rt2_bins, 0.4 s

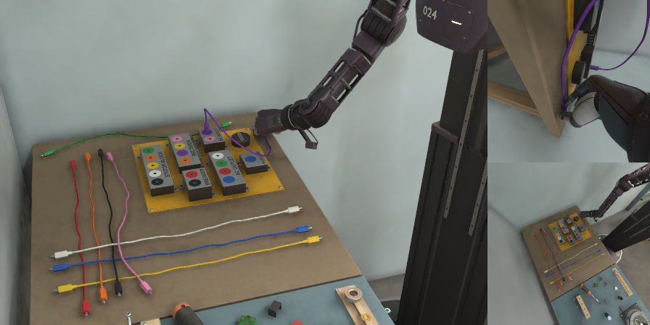R 185 -480 6, -27 -74 -62, 94 -34 0, 4, tips 12 28 103, 13 52 105, 5 37 62, -8 34 55, -18 33 50. Base. Camera 953 707 829, -43 -72 -55, -86 52 -1

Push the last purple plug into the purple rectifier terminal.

0 128 128 128 128 128 128 224 128 127 129 128 130 129 128 128 128 128 128 128 128 128 128 128 128 128
